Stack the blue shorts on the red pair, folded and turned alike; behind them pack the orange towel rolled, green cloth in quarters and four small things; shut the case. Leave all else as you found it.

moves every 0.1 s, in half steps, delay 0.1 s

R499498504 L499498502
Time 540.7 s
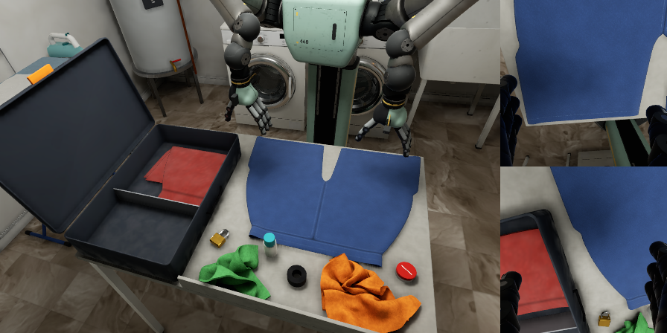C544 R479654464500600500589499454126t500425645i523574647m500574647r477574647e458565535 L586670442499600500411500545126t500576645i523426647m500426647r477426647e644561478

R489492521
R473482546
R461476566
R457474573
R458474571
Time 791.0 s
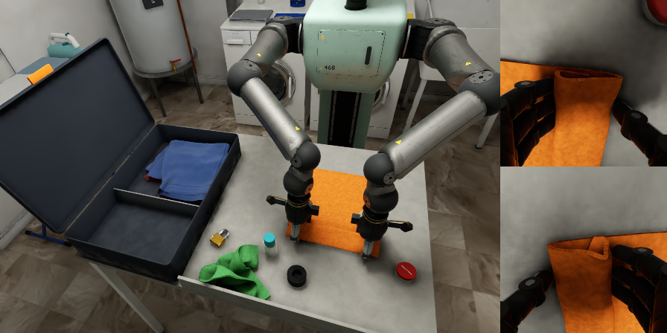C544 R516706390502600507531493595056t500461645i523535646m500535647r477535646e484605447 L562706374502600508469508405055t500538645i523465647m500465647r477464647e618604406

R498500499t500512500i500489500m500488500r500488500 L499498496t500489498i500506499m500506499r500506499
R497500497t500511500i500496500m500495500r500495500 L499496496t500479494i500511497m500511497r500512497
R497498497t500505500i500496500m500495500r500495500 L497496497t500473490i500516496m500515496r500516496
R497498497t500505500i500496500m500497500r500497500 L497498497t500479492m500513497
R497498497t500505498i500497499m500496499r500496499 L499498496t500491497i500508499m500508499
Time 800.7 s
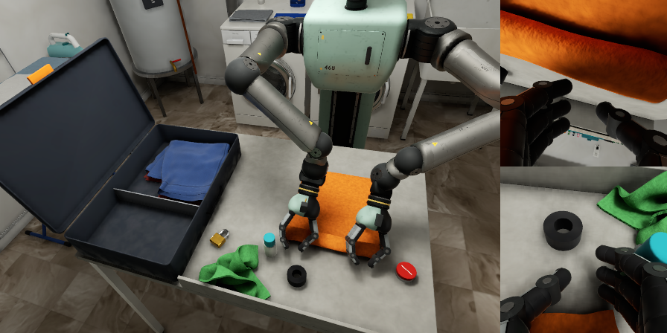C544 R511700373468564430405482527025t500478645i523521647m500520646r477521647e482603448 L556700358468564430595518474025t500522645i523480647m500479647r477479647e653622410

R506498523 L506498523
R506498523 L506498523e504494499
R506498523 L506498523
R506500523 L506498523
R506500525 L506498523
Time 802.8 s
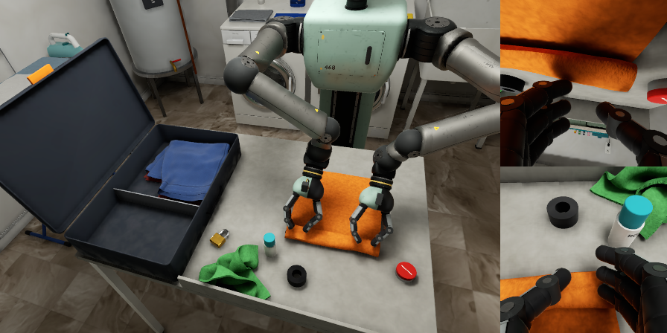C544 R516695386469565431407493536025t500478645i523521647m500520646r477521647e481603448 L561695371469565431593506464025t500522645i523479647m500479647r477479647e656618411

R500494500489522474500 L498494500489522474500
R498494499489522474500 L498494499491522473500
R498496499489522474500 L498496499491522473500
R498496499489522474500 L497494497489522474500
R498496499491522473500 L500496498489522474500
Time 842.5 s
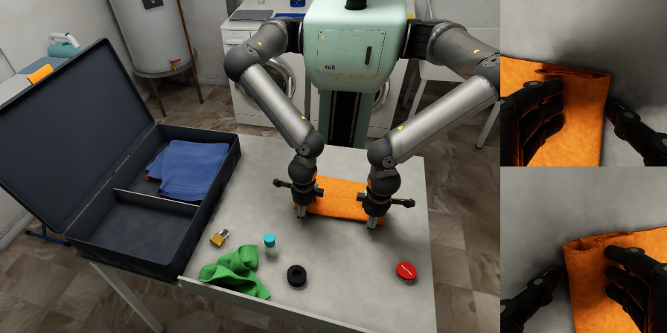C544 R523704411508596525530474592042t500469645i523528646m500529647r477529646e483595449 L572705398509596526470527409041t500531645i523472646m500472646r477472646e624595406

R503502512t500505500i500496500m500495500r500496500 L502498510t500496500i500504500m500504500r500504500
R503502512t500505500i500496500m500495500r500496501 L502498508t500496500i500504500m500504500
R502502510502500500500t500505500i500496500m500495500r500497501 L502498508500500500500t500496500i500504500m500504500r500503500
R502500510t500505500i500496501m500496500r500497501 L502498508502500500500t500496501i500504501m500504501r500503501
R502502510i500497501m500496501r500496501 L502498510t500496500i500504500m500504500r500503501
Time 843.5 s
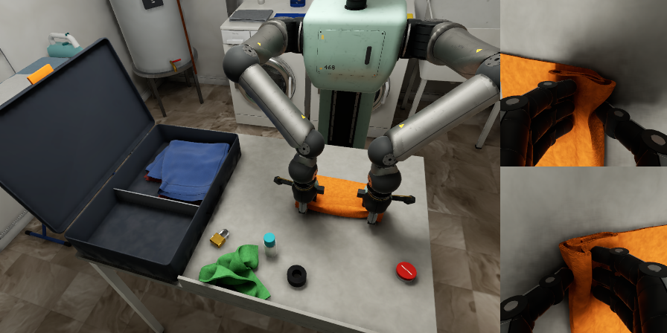C544 R525704415509595529530470590017t500481645i523515646m500515647r477515646e482595449 L573704401509595529470530410018t500520645i523485646m500484647r477483646e625595407

R501502510502500500500t500506500i500496501m500494500r500496501 L502498510502498500500t500495500m500505500r500504500
Rt500502499i500495500m500494499r500495500 Lt500495500i500504500m500505500r500504500
R500502508i500494500m500493499r500495500 Lt500495500i500505500m500505500r500504500
Ri500494500m500492499r500494500 L501500504t500494499m500506499r500504500
R499504504i500494500 Lt500499499i500505500m500507499r500505500
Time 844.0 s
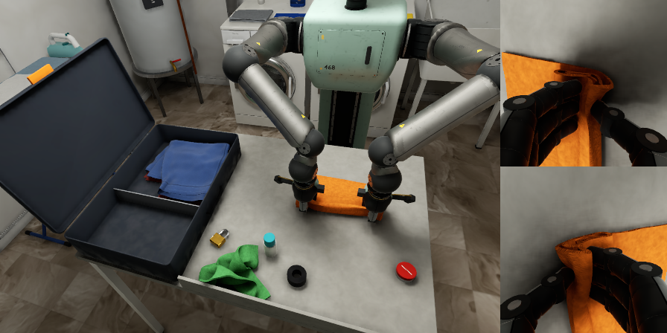C544 R525703416510595530530469590013t500481646i523510647m500512648r477510647e482595449 L573703403509595530471531410010t500516646i523490647m500488647r477488647e625595407

Ri500493499m500492499r500494500 Lt500499499i500506500m500507499r500505500
Ri500492499m500497499r500493499 Li500506500m500502499r500506500
Rt500504499i500497499r500493499 Li500507499r500507499
Rt500510496i500494497m500493497r500495497 Li500507499r500507499
Rt500520492i500489495m500487495r500490495 Lr500508499
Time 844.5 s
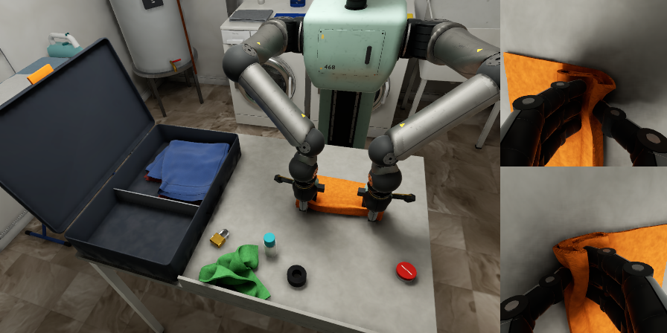C544 R525703416510595530529468590013t500479646i523506648m500510648r477506648e482595449 L573703403509595530471532410010t500518646i523494648m500490647r477493648e625595407

Rt500528486i500484492m500482492r500485492 Lt500491497i500506497m500505498r500505498
R499502502496500501500t500528486i500484492m500482492 L500500502496500499500t500481492i500511495m500510496r500510495
R499496504487500505500 L502492501486500503500t500472486i500515492m500515494r500514492
R500490508479500507500 L503484505479500507500t500472485i500515492m500516493r500515492
R501484510475500508500 L504482507475500508500r500513493
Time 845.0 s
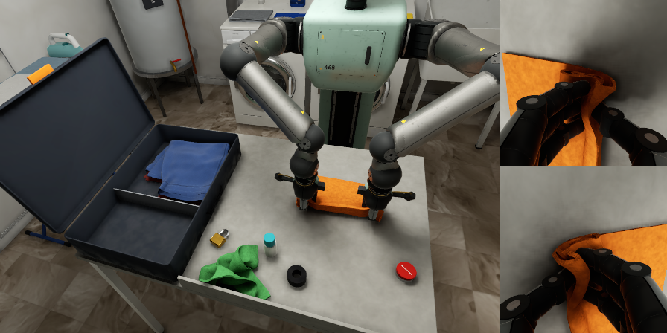C544 R525702416508597525530474592008t500484645i523501645m500509648r477502646e480594450 L573702403508597525470526408007t500515645i523498646m500490647r477497646e627594407

R501482510473500509500i500490495 L502482510475500506500t500474486
R502482510475500506500 L503482512475500506500
R501484512475500506500e489476513 L503482512475500508500e525480508
R501486512475502508500 L503486512475500508500
R504488515475502508500 L505488513475500508500
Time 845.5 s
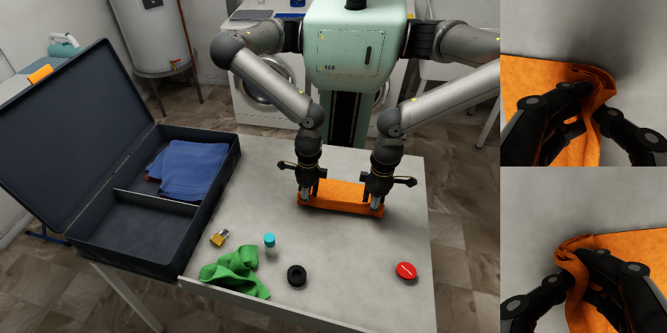C544 R526698418501600501531498595008t500483645i523499645m500508647r477501645e474587454 L574698405501600502469502405007t500515645i523500645m500491647r477498645e636589409

R504488517477500508500 L506488517477500508500
R505488521477500508500 L507488521477500508500
R506490525475500508500 L508488525475500508500
R507492527475500508500 L509492527477500506500
R507492527477500508500 L509494527477500506500
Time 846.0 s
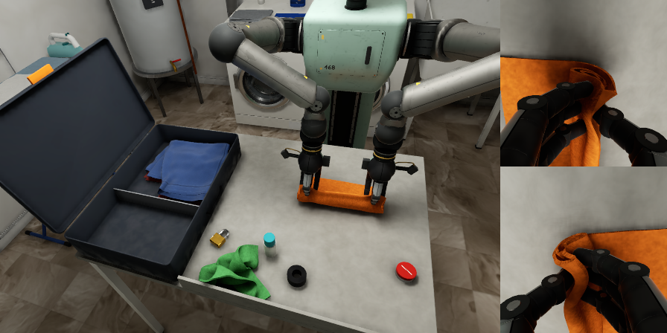C544 R527695422493598480530522593007t500483645i523499645m500508647r477500645e474583456 L575695409493598480470479407006t500515645i523500645m500491646r477499645e641586410

R506496525477500508500 L508496525475500506500
R506500525475500508500 L508500525475500508500r500510495
R505504528475500508500 L509504527475500508500e457500494
R507506527475500508500 L509506529475500506500
R506506525477500508500e572504475 L507506527479500505500e442536484
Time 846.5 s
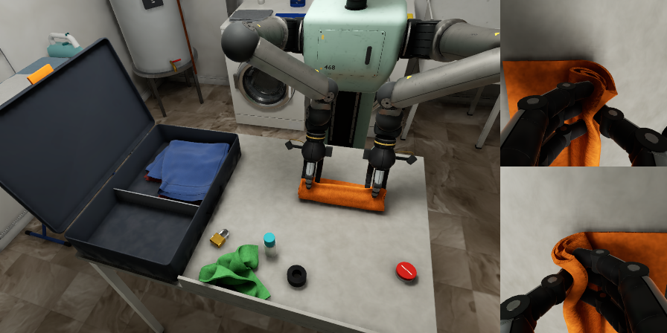C544 R529695429487590459528543586007t500483645i523498644m500507647r477500644e483581452 L577695415486590459472456414006t500515645i523501645m500491646r477499645e635585409

R504508524481500507500 L504508522483500504500e485598475
R505508521485502506500 Li500510495e506590482
R506504515490502502500 L502502501496500501500
R502500508
R497500505498500500500 L499500504
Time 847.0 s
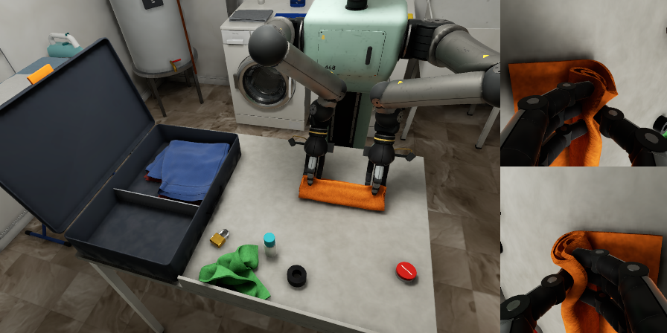C544 R531697433483583447526556579007t500482645i523498644m500507646r477499644e500583447 L578696418484585450473448419006t500515645i523501645m500491646r477499645e629599406

R497500503
hold
hold
R497494497 L500494498498498500500
R495486487 L498488490496498501500e499482502
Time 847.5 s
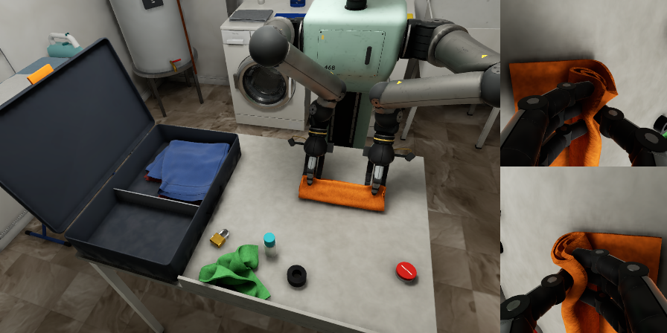C544 R531697433483583447526556579007t500482645i523498644m500507646r477499644e501584447 L578696418484585450473447419006t500515645i523501645m500491646r477499645e628599406

R491482482 L495484487494500501500e501472504
R491480480 L494484485494500501500e503470505
R490482478498500500500 L494486483494500501500e503474505
R490484478496500501500 L495486479492500502500e503478503
R490486476492500502500 L494488477491500504500e497476505
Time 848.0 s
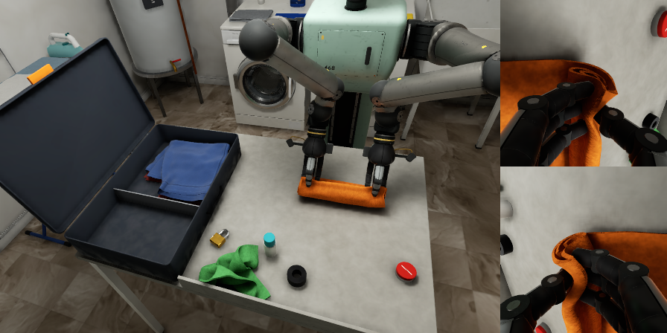C544 R528693427482582446525557578007t500482645i523498644m500507646r477499644e495580449 L576693413483582446474443422006t500516645i523501645m500492646r477499645e628593407

R490488476490500502500 L492490477491500504500e489472507
R490490478490500502500 L492490477490500502500e486470508
R490490478490500502500 L492490475490500502500e491478506
R490492478491500504500 L492490475492500502500e503492503
R490494478491500504500 L494492475492498502500e508500500
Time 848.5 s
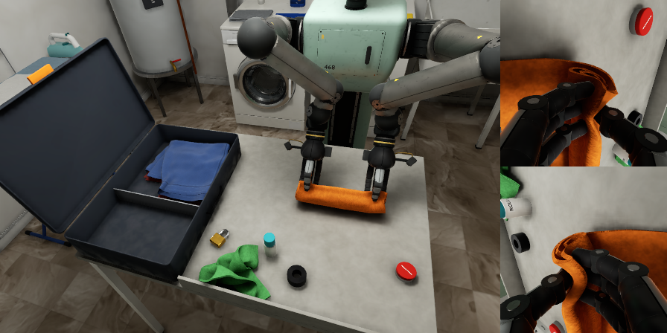C544 R526690420481578440524563574007t500482645i523498644m500507646r477499644e494579450 L574690406480577440476436427006t500516645i523501645m500492646r477500645e624586409

R494496485 L496494483e508504500
R497496495496500501500 L499496494496500501500e506504499
Le504502499
R499498502
L500500502
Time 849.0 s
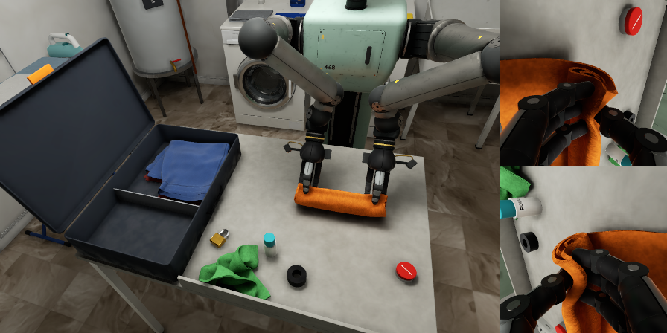C544 R525690417480575437523566572007t500482645i523498644m500507646r477499644e495579450 L573690403480575437476434429006t500516645i523501645m500492646r477500645e625586409

hold
hold
R497502495 L499502494
R495506487 L497506486499500502500
R492510486498500500500 L496510485
R493512487496500501500 L496512485498500500500
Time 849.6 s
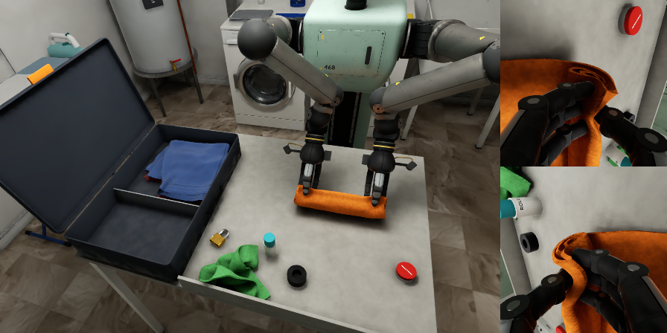C544 R525690416480575437523566572007t500482645i523498644m500507646r477499644e494580450 L573690401480575437477434429006t500516645i523501645m500492646r477500645e627587408

R495514489 L495514487496500501500
R496514493 L496514491
R497516497496500501500 L499518496496500501500
R498520500494500501500 L500520502494500501500
R500520508492500502500 L502518508492498502500
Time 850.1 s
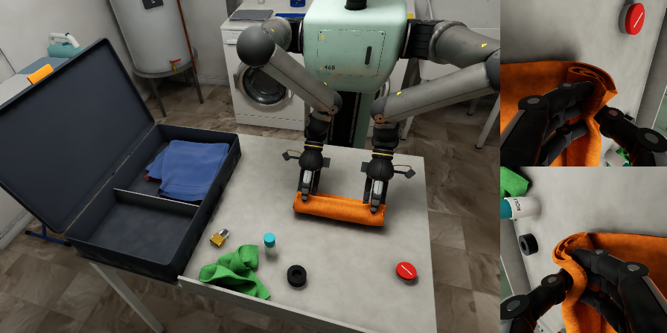C544 R524695412479574436522568570007t500482645i523498644m500507646r477499644e494584448 L572695398479573435477432430006t500516645i523501645m500492646r477500645e628592407

R502518514490502502500 L505516513490498502500
R503516518490502502500 L506516517490500502500
R505514519493500504500 L505516519492500502500e444524500
R504512522493500504500e555518490 L505514521492500502500e423512507
R503510518492500502500e558514493 L504510517492500502500e413508514
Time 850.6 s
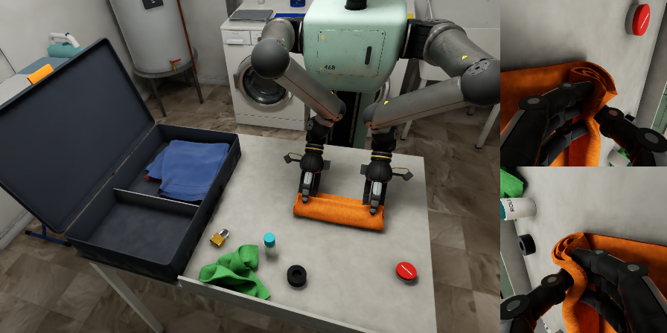C544 R525700415478569431521573565007t500482645i523497644m500507646r477499644e503591444 L573700400478568431479427435006t500516645i523502645m500492646r477500644e616598406

R501506512e534510497 L503504512e443504511
hold
hold
hold
R500496502t500527486m500485494r500493496 Lm500514495e508490500
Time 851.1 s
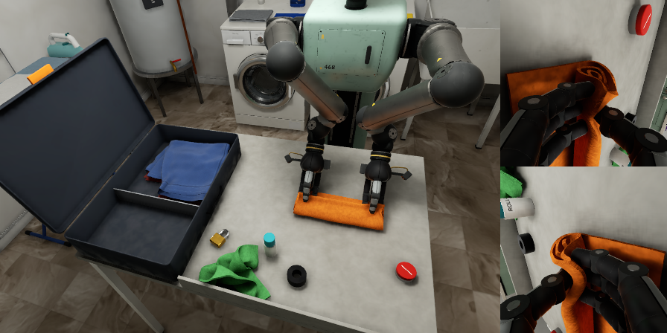C544 R525701417477566429520575563007t500482645i523497644m500507646r477499644e511593443 L573701402477566428479425437006t500516645i523502644m500492646r477500644e604599409

R499496504504500499500t500517492i500503500m500495498r500503500 L501496504504498499500t500484491i500499499m500505498r500499499e515476500
R499494504508500498500t500498498i500516502m500513501r500520503 L503494503508498498500t500504498i500485502m500488501r500480502e536468497
R499494504510502498500t500484500i500530503m500519501r500526503 L501492506510500498500t500518499i500471502m500479501r500473502
R500494506513502495500t500480500i500527502m500525500r500531502 L502494508514500497500t500521500i500473501m500480500r500476501
R502492508517500494500t500481500i500520501m500520499r500521500 L501494510517500496500t500520500i500479500m500481500r500479500e585484493
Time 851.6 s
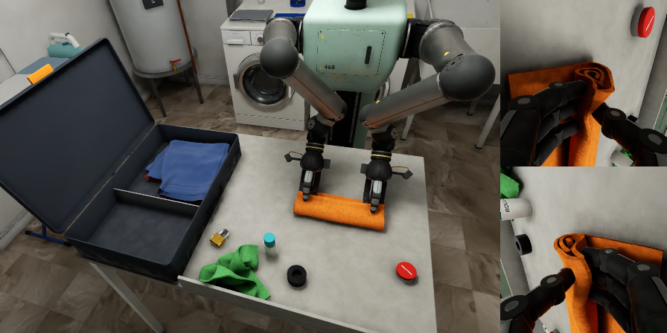C544 R525701418477570432521572566018t500480644i523511646m500516647r477514646e507590444 L573700402479569431479428434018t500519644i523489646m500483647r477485646e609594408

R504492509521500493500t500491500i500513500m500511500 L499492513521500495500t500510500i500486500m500490500r500488500e597496493
R505494511525500492500m500504500 L500492516525502494500t500503500i500492500m500495500r500494500e600504497
R506494515527500491500r500501500 L502494516527502491500e591510499
R504494517530500488500 L504494517530500490500i500499500e579512502
R504496517530500488500 L504494517530500490500e555508504
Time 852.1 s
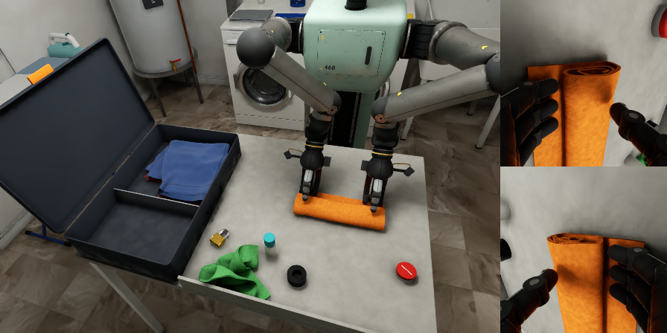C544 R526700420482583447526556579053t500464645i523533647m500534647r477534646e491584449 L574700405483583447474444421052t500536645i523466646m500466647r477466646e631593407

R504494515530500490500 L502494516530500490500e541492506
R503488512530500490500 L501488512530500490500
R502480508530500490500 L500478508530500490500
R501474504530500490500 L501474504530500490500
R500470498530500490500 L500470498530498490500
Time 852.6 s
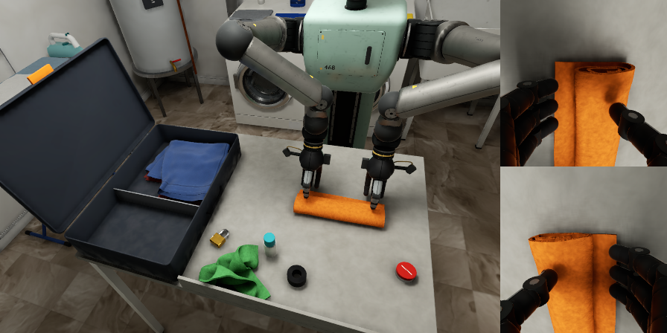C544 R527697424491596473530528591053t500464645i523534647m500534647r477534647e479581455 L575697409492596473470472409052t500536645i523466646m500466646r477466646e641591409

R496472491529500491500 L496472491529498491500
R495474487525500492500 L495474487525500494500
R496486491515500494500 L496486493515500496500
R500494498 L500494498
hold
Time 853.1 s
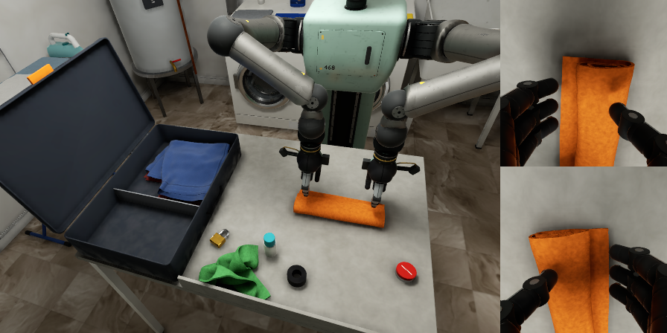C544 R527691422499600496531504595053t500464645i523534647m500534647r477534647e474579458 L575691407498600496470496405052t500536645i523466646m500466646r477466646e642588410

hold
hold
hold
R506494499t500497500i500504500m500503500r500504500 L513490493498500500500
R511490495502500500500t500493500i500507500m500507500r500507500 L527478485496500501500
